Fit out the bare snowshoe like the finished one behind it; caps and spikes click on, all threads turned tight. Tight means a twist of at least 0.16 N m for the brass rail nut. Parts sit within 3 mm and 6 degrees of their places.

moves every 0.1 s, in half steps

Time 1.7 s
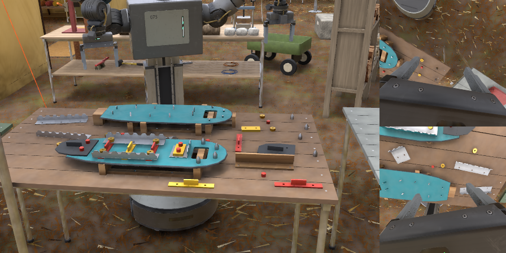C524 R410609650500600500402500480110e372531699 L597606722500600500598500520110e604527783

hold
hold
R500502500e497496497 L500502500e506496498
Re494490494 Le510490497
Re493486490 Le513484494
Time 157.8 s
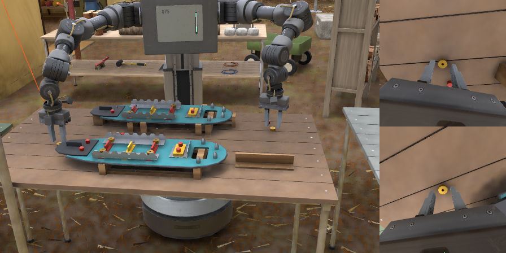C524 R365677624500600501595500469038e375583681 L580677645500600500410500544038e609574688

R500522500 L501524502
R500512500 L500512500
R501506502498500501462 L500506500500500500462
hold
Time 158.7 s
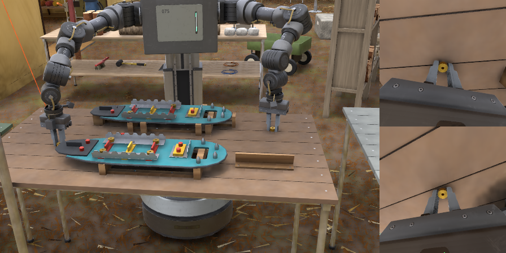C524 R366680624500600500595500469021e375586681 L580680645500600500410500544022e608576687

R500484500 L501484502
R500466500 L500466500
R500432500 L500436500
R503402503502498499500 L496406501500498500500
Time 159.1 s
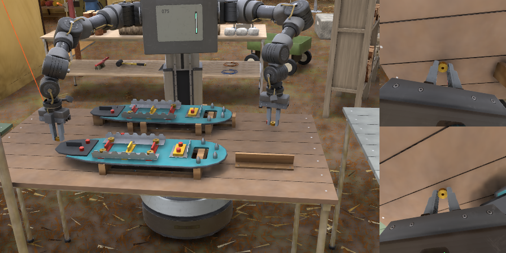C524 R365671624500600500595500470021e374581682 L580672645500600500410500544022e610572688

R514380517502484499500 L482386504500486500500
R531386532502464499500 L464386505502472499500
R552420551500440500500 L434416510502448499500
R567460565500420500500 L406454513501426497500
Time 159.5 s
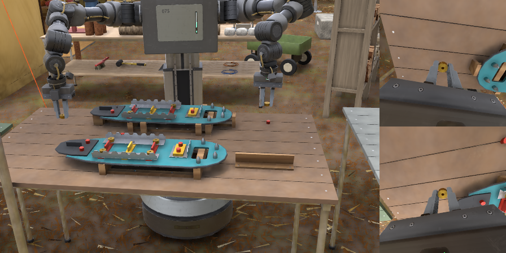C524 R373652631499600499600501499021e366565688 L571652647500600500402500520022e609561690

R576490573502412499500 L391486514502414499500e442480462
R577498572502410499500 L389496512500412500500e432480459
R580502573502408499500 L389500514500412500500
R579500576501408497500 L390500516500412500500e428498460
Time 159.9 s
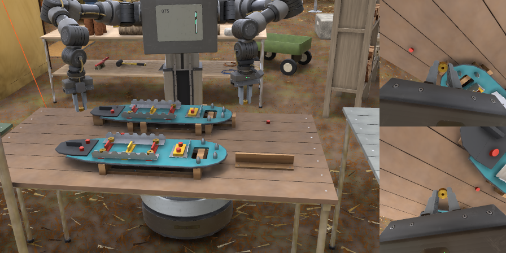C524 R388651645499600499582501558021e360559694 L548651649501600500408501461022e597559682

R581500575501408497500 L390500516500410500500e421492462
R581500575502408499500 L390500516500410500500e420496465
R578502574502408499500 L390500516500410500500e416502468
R580502573502408499500 L391500514500410500500e414494473
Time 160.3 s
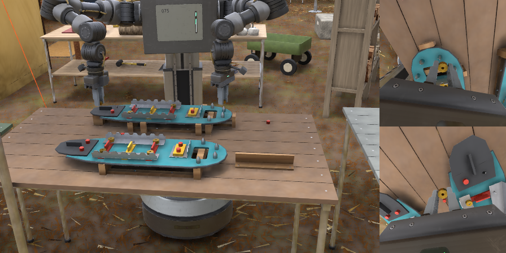C524 R404651660500600500531501595021e360556694 L527651653501600500448501415022e580558674

R581502575502408499500 L389500514498410501500e406498475
R581500575502408499500 L389498514498410501500e405504480
R579500576502410499500 L390500516500412500500e401498485
R578500574502410499500 L392500516500412500500e400502490
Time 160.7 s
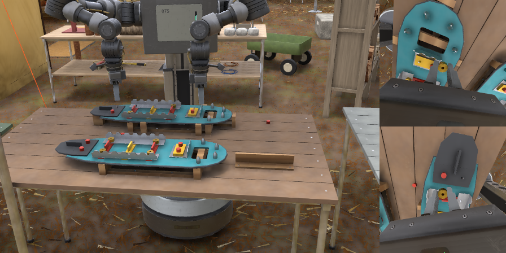C524 R420651675499600500469500595021e367554690 L504651656501600500506500400022e561558670

R575500571502414499500 L389500514500410500500e398504495
R569504564502422499500 L394500515500412500500e404500501
R557508553500436500500 L402502514498420501500e409502506
R542512541500450500500 L411502511498428501500
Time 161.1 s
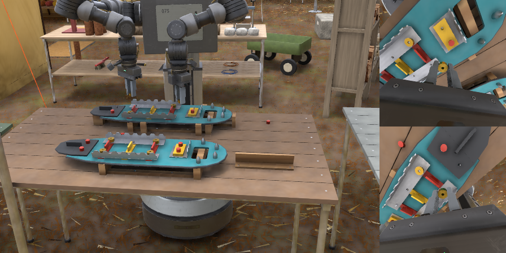C524 R433652687499600500426500567021e379553682 L484651659501600500560500420022e540558670

R524516524502470499500 L426508511500440500500
R512516511 L444514507500454500500
R503512501499498498500 L468516504498474501500
L486516502499488503500
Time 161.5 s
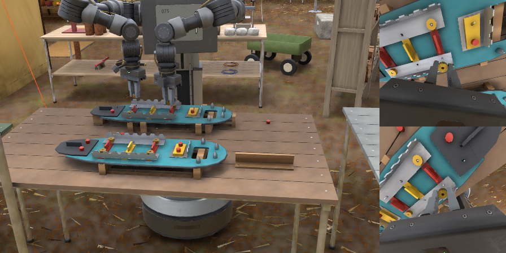C524 R435655689500600500420500560021e383555680 L473654660501600500580499440022e529563671

L498510501
R503500501
L502502499
hold
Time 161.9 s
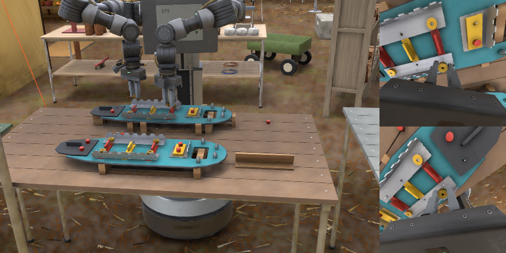C524 R435655689500600500420500560021e383556680 L474655660500600500580500440022e530565671

hold
hold
hold
R500514500 L501514502
R500528500e510520493 L500528500
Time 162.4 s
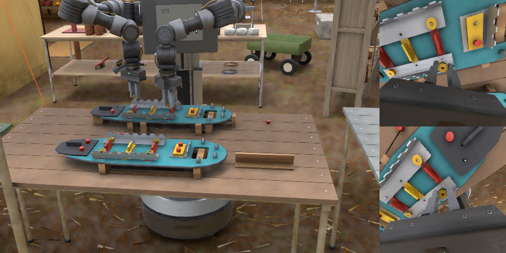C524 R435657689500600500420500560021e383556679 L474657660500600500580500440022e530565671

R499540503 L500540500
R500538500 L499538498
R500534500 L501534502
R500526500501508502500 L501524502500508500500
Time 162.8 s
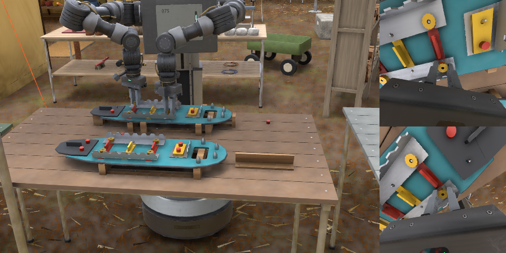C524 R435664689500600500420500560021e384563678 L474664660500600500580500440022e529571671

R498516501500548500500 L501514502500548500500
R500506500500594500500 L500506500500594500500e487474506
R500504500500622500500e502500499 L500504500500622500500
R500504500500628500500 L500504500500628500500
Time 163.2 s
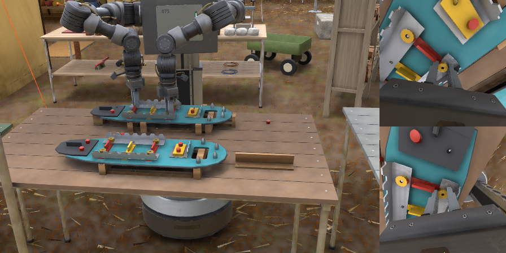C524 R435665689500600500471500596021e384564677 L473665660500600500530500405022e527567672

R500504500500630500500 L502504499500630500500
R500504500500630500500e502500499 L504504501499630498500
R499504498500630500500 L504504499499630498500e491486505
R499504498500630500500 L504504499499630498500e498502501
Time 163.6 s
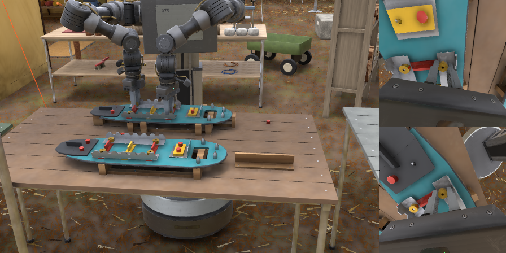C524 R435665690500600500556500583021e385564677 L473665660500600500445500417021e524562673

R499504498500630500500 L504504499500630500500e499512498
R499504498500630500500 L503504497500630500500e502502499
R499504498500630500500 L503504497500630500500e498500501
R499504498500628500500 L501504496500630500500e500502500
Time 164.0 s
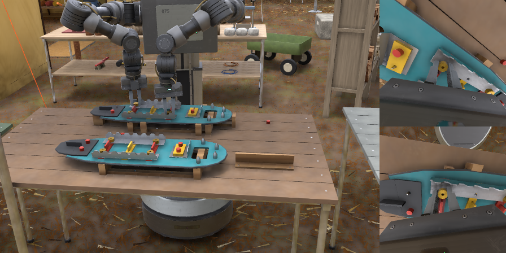C524 R435665690500600500600500509021e385563677 L473665660500600500400500490021e524563673

R499504498500628500500 L501504496500630500500e496508499
R499504498500628500500 L501504496500628500500e500500500
R499504498500630500500 L499504496500628500500e500502500
R497504499500632500500 L499504496500630500500e502504499
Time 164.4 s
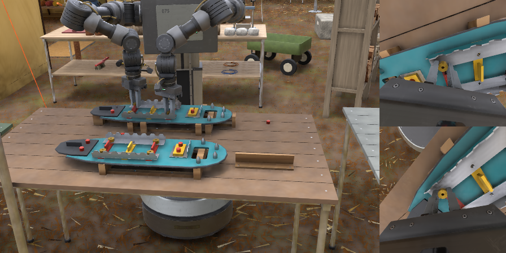C524 R435665690500600500571500429021e385563677 L474665660501600500429500570021e524563673

R497504499500630500500 L497504497500630500500
R497504499500630500500 L497504499501630502500e500498500
R497504499500628500500 L497504499501630502500e502502499
R497504499500630500500 L498504501500630500500e502502499
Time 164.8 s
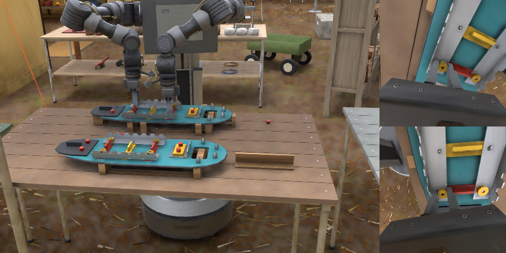C524 R435665689500600500490500400021e385563677 L474665660500600500510500600021e524562673

R497504499500630500500 L498504501500630500500e499508498
R497504499500628500500 L498504501500628500500e499508498
R497504499500626500500 L498504501502626499500
R497504499500618500500e510486499 L499504503502618499500e491488505
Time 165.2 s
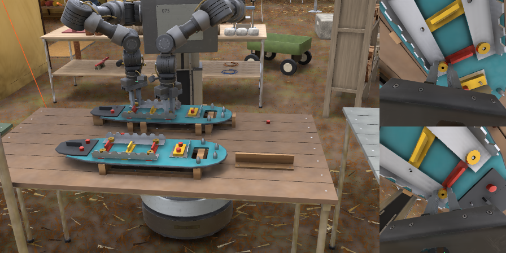C524 R435665689500600500418500443021e385563677 L474665660500600500582500558021e524562673

R497504499500582500500e520476498 L499504503502584499500
R497504499500538500500
L499504503502510499500
hold
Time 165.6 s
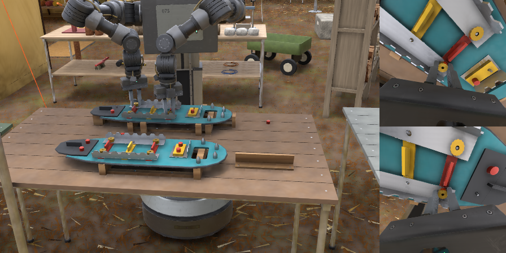C524 R435665689500600500406500466021e387559677 L474665660500600500594500534021e523561674

hold
R497504499500502500510 L499504503502502499510
R497504499500502500506 L499504503502502499506
hold
